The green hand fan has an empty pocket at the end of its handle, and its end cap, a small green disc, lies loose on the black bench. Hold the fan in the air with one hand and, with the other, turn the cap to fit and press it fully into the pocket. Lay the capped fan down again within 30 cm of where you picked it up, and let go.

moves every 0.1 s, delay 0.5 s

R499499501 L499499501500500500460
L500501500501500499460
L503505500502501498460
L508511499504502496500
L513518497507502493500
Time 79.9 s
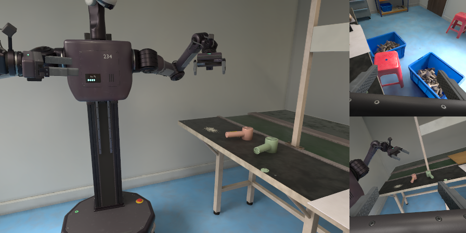C514 R426503434586507551548523415110e314514460 L538512509489550414401506515110e502517617

L518524496510502490460
L521528495512502488468
R499500501 L523529495513503488500e520480489
L523530495513503488500e521483487
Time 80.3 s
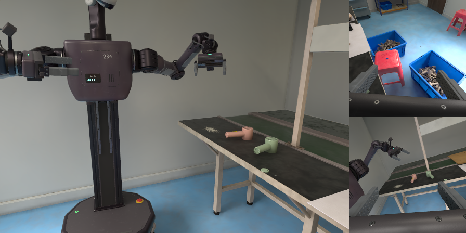C514 R426503434586507551548523415110e314514460 L539513508490552415402507517103e503516617

L523530495512503488500e520485487
L523529495512503488500e520486486
L523528496513503487500e520487484
L523528495513503487500
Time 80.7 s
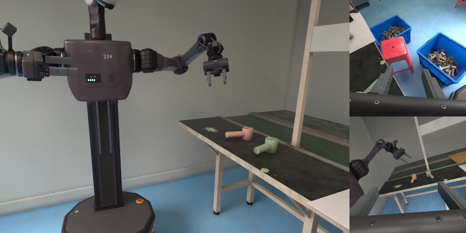C514 R426503434586507551548523415110e314514460 L548525506496566425405519523049e508508615

L523528495512503488500
L523528495512503488500
L523527496513503488500
L523527496513503488500
